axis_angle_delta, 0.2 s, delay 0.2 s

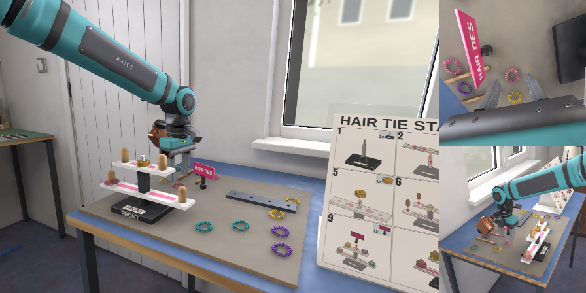R 698 -179 810, 0 1 -100, -99 17 0, 52. Camera 124 -531 1059, 91 35 -23, 36 -93 3

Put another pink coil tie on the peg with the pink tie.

position: 0.2 0.0 -2.6
